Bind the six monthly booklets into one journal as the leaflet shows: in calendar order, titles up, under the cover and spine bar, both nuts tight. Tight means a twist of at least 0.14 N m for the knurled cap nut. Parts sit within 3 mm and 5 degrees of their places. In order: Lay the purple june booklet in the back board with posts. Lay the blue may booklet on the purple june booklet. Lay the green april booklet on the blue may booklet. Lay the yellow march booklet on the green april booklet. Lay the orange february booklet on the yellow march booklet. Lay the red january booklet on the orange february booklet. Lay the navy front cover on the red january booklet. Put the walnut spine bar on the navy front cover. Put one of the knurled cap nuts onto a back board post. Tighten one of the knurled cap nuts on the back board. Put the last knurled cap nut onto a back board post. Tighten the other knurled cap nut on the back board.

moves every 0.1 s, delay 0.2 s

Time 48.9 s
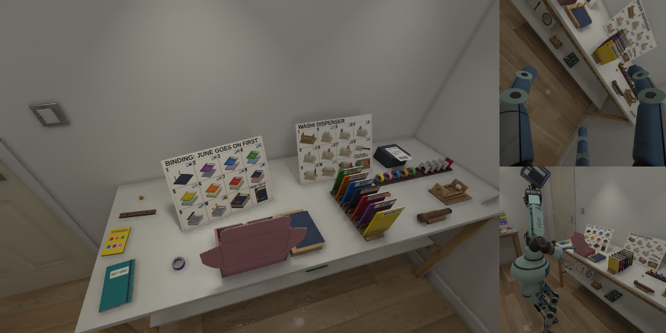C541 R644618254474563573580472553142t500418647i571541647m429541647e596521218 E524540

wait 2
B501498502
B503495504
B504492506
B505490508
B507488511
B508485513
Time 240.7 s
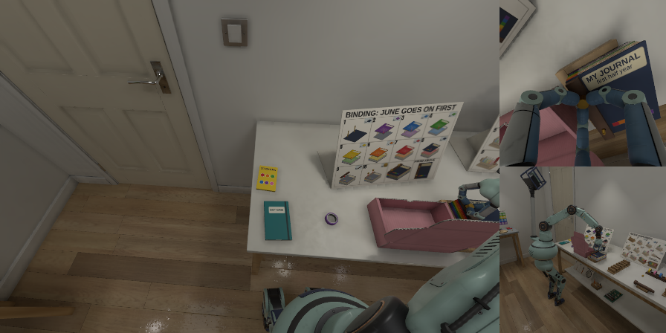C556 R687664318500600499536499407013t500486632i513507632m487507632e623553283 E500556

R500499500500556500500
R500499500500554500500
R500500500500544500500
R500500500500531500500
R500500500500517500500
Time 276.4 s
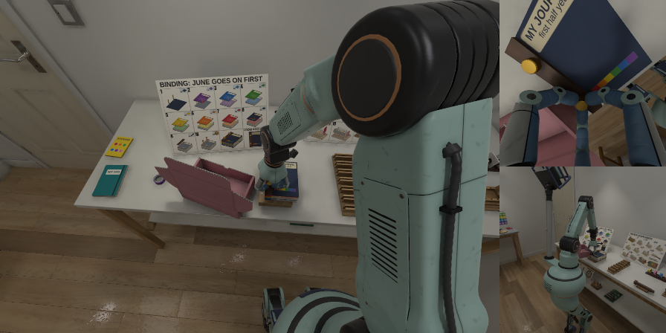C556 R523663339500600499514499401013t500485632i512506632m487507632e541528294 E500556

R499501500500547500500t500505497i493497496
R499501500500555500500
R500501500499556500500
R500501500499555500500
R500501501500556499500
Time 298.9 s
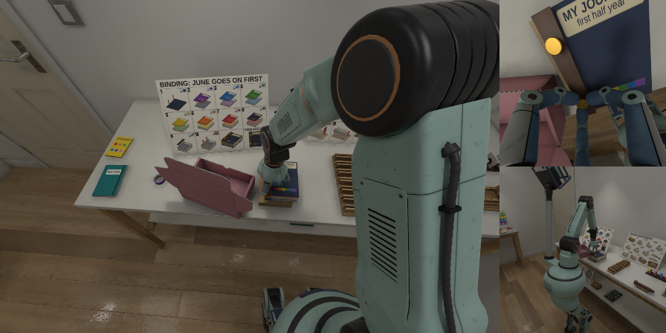C556 R523664339500600499558500418013t500485632i512507632m487507632e541528294 E500556

R500500500500453500500t500497500i503501500m497502500
R500500500500445500500t500497500i503501500
R500500500500442500500
R500500500500443501500i502501500
R500500500500444501500
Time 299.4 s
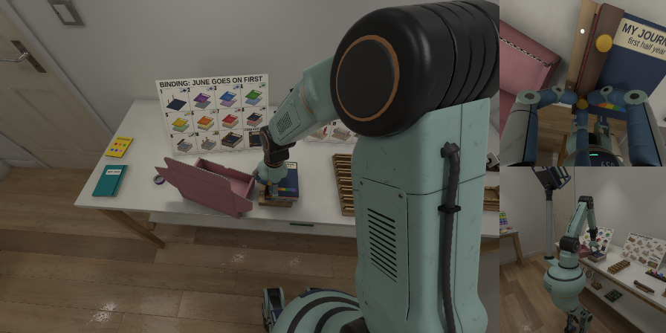C556 R523663339500600499595499469018t500482632i514508632m485508632e540528294 E500556

R500500501500443501500m500501500
R500500500500443500500
R500500500500444500500
R500500500500444501500
R500500500500444501500
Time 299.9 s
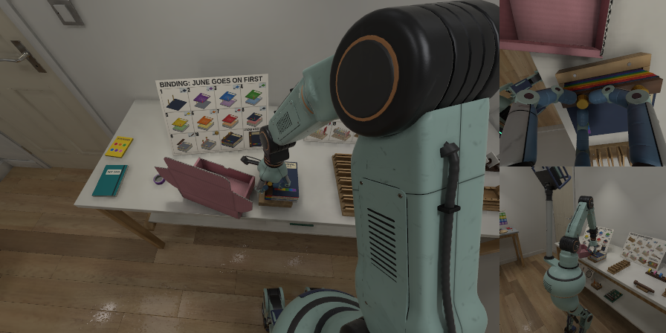C556 R523664339500600499572500570021t500481632i516509633m484509632e540529294 E500556

R500500500500445500500
R500500500500444500500
R500500500500444501500
R500500500500443501500
R500500500500444500500
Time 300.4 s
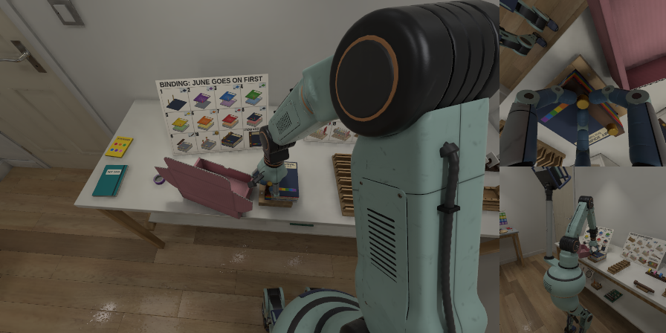C556 R523663339500600499463501593021t500481632i516509633m484509632e540529294 E500556

R499500500500444500500
R499500500500443501500
R500500500500443501500
R501500500500444500500
R500500500501443500500
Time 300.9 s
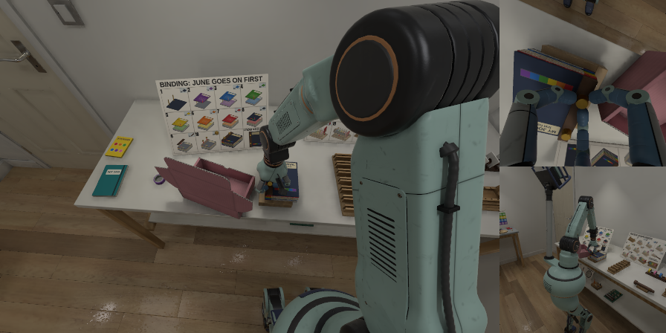C556 R523663339500600499401500511021t500481632i516509633m484509632e540529294 E500556

R500500500500443501500
R500500500500444501500
R500500500500446500500t500505500i496498500m504498500
R500500500500455500500
R500500500500466500500i496498500m504498500
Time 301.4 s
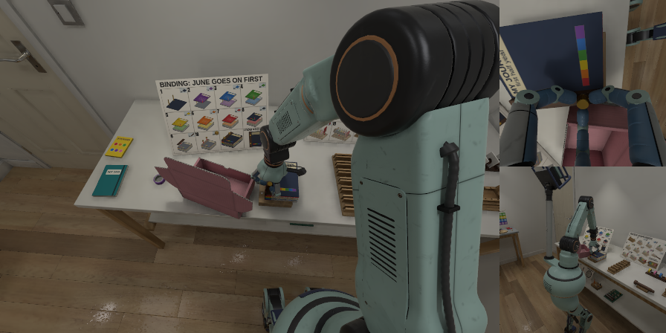C556 R523664339500600499442499418021t500481632i516509633m484509632e540529294 E500556

R500500500500482500500t500499500i499500500m501499500
Rt500506496i491494494m509495494
R500500500500499501500t500513491i483489485m517490486
Rt500518486i477486477m523487478
Rt500517487i479486479m521488480
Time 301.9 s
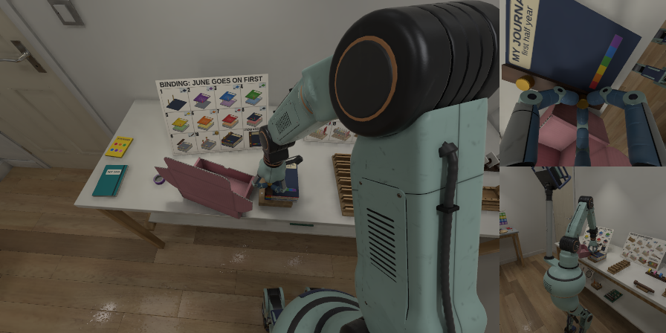C556 R523664339501600499481499402013t500485632i512508632m488507632e540529294 E500556

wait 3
R500498500
hold
R500499500
hold
hold
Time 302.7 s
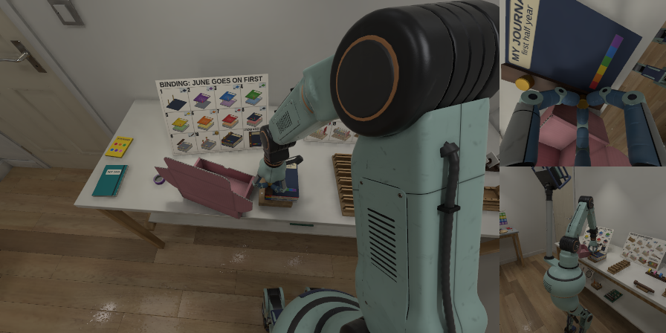C556 R523663339500600499481499402012t500486632i512508632m488507632e541529294 E500556

R500499500501512499500
R500499500500525499500
R500499500500535500500
R500499500500543500500
R500499500500546499500
R500499500500548499500
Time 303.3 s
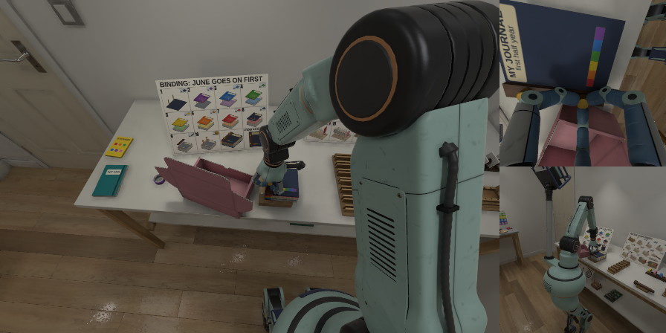C556 R523664339500600499456499410012t500486632i513507632m489507631e540529294 E500556

R500499500500548500500
R500499500500547500500
R500499500500547499500
R500499499500547499500
R500499499500547499500
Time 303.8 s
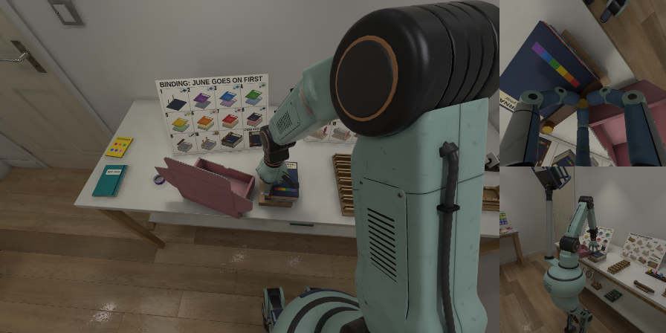C556 R523664339500600499401500485012t500486632i513507632m489507631e540529294 E500556

R500499500500546500500
R500499500500547500500
R500499500500548499500
R500499500499547499500
R500499500500548500500
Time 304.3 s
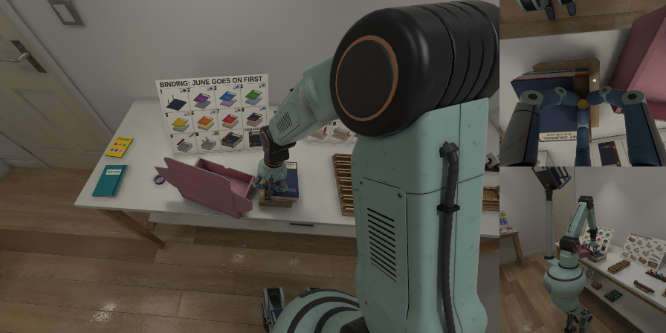C556 R523664339500600499427500568012t500486632i513507632m489507631e540529294 E500556

R500499500500548500500
R500499500499546499500
R500499500499537499500
R500499500500530500500
R500499500500527500500
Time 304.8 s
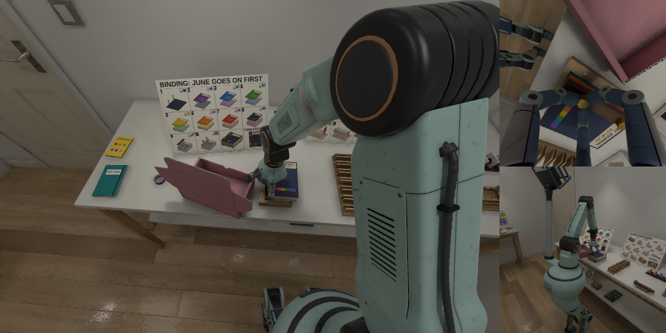C556 R523664339500600499507501600012t500486632i514506632m489508631e540529294 E500556

R500499500500526500500
R499499500500526500500i476488478m518485481
R499499501500527500500
R500499501500527499500
R500499501500526499500
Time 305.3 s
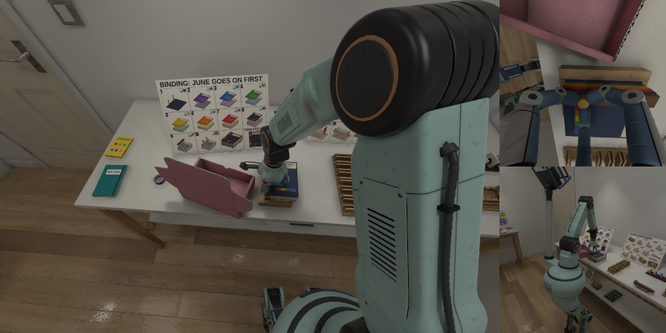C556 R523664339500600499556501583012t500486632i514505632m490509631e540529294 E500556

R500499500500526500500
R500499501500525500500i476489479m517484482
R500499501500520500500
R500499501500513500500
R500499501500509500500
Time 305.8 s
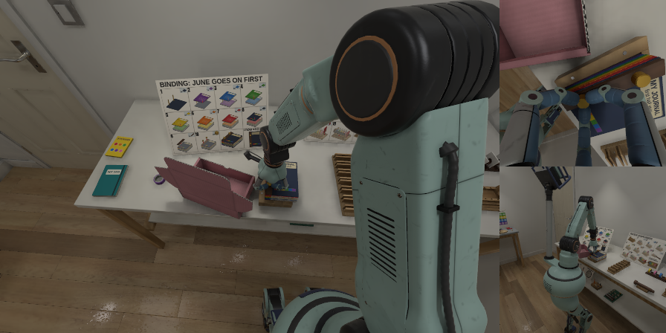C556 R523664339500600499589500546012t500486632i514505632m490509631e540529294 E500556

R500499501500509500500i476490478m517483481
R500499501500509500500
R500500500500496500500
hold
hold
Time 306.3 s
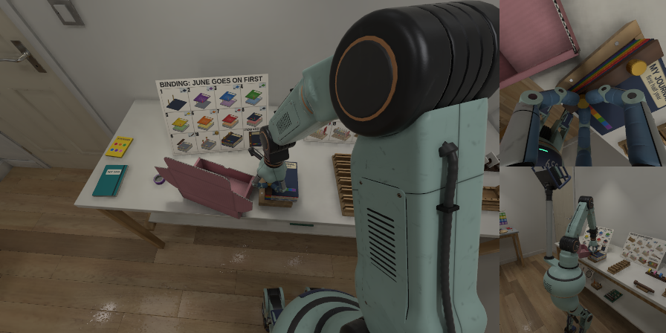C556 R523664339500600499596500527012t500486632i514505632m490509632e540529294 E500556

hold
Ri476490479m517482481
R500500500500504500500
R500500500500510500500
R500500500500514500500
R500500500500516500500
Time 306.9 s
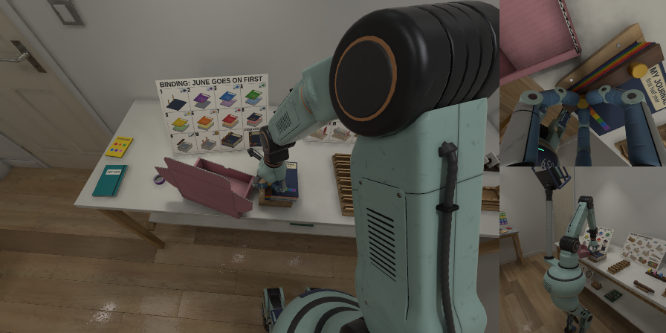C556 R523664339500600499594500533012t500486632i514505632m490508632e540529294 E500556

R500500500500517500500i475491478m516481481
R500500500500517500500
R500500500500516500500
R500500500500516500500
R501500500500513500500
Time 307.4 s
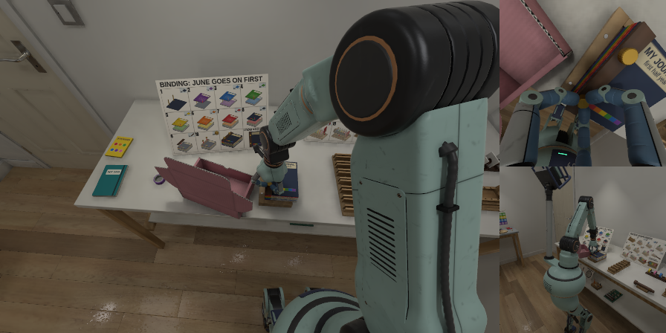C556 R523664339500600499600500503012t500486632i514505632m490509632e540529294 E500556

Rt501517486i475492478m515480481
R500500500500502499500
hold
hold
hold
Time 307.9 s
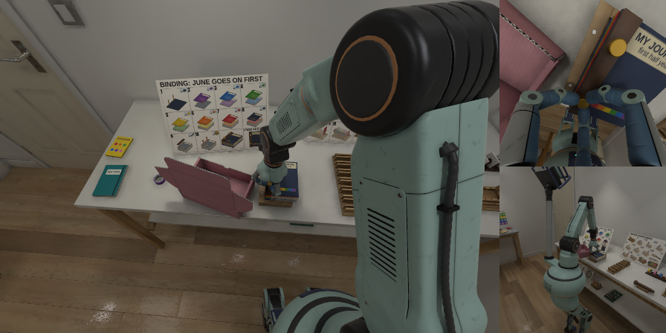C556 R523664339500600499599500486012t500486632i514505632m489507632e540529294 E500556

hold
Rt501517486i474493478
R501500500
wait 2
Rt500509494i486495491m510491492
R501499500t500500501i499500500m501500500
R501496500t500498500i502501500m498501500
R500492500t500496500i503502500m496502500
R500487500t500492499i506505500m491504500
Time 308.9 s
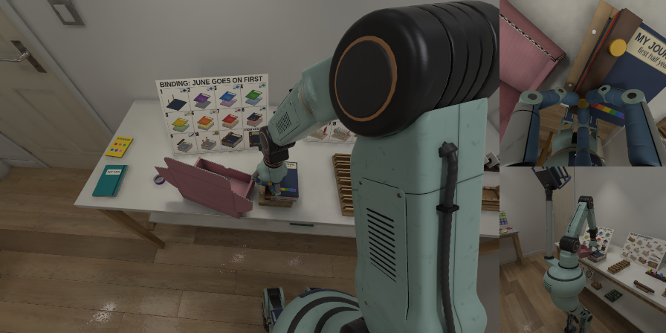C556 R523664338501600499599499486013t500485632i514505632m489507632e540529294 E500556

R500482500t500498499i501502500m497501500
R500476498501500501500t500488501i509507500m489506500
R501468496502500501500t500486505i514510506m485508507
R502457493504500501500t500486506
R503450491506500502500
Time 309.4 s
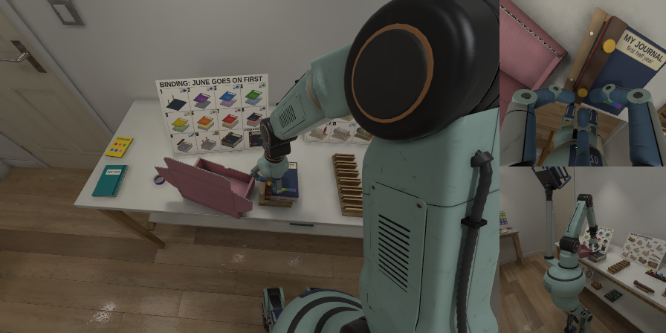C556 R523655338500600500599500485027t500478632i519509633m482511632e542524288 E500556

R504451487510500503500m496502502
R505457485513500504500i501501501
R506468482515500505500
R506481482516500505500
R505492485512500504500t500499500
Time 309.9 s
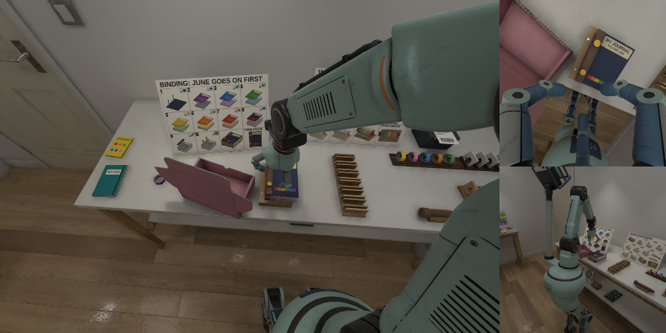C556 R524631333495599516599507486057t500464638i532518639m468518639e551510263 E500556

R503498490507500502500t500498501
R502501495503500501500
hold
hold
hold
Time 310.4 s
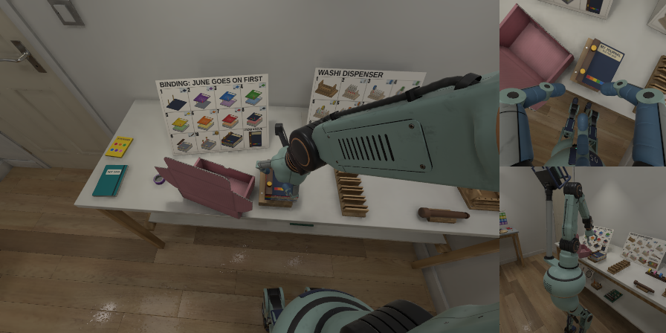C556 R526625327489593535598516488059t500463639i533519639m468519639e557506247 E500556

hold
hold
hold
hold
hold
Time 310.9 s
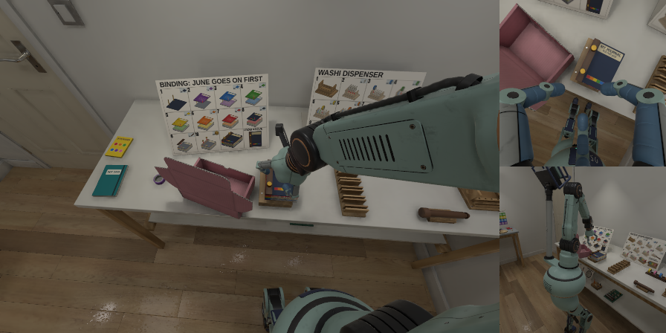C556 R527625327489593534598516488059t500462639i533519639m468519639e557506247 E500556

hold
hold
hold
hold
hold
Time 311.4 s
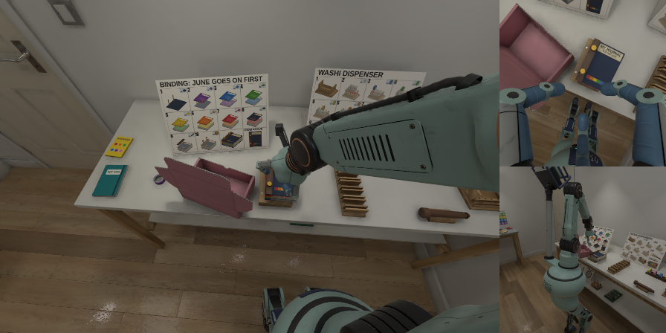C556 R527625327489593534598516488059t500462639i533519639m468519639e557506247 E500556

done
